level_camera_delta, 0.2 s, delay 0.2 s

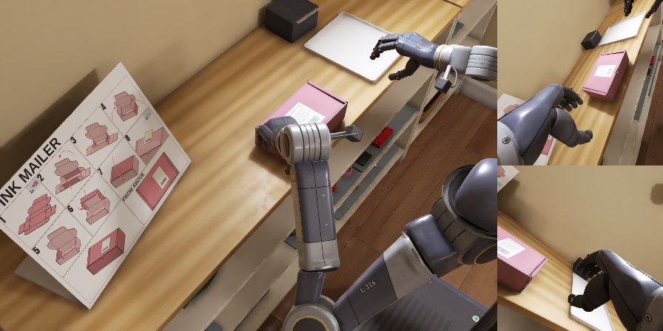R 344 866 997, -44 83 34, -66 -56 51, 51, tips 15 14 125, 21 81 126, 4 78 126, -12 79 122, -28 82 110. L 84 851 698, -3 99 10, 23 10 -97, 57, tips 15 -11 124, 21 -83 125, 4 -83 125, -13 -82 122, -27 -83 109. Base. Camera 1816, 1 79 62, 100 -1 0

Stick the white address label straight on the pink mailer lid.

R555476497488496484509t500496500i500504500m500506500r500506499l500505499 L511487437502476500503t500502500i500499500m500499500r500498500l500496500 B500500500
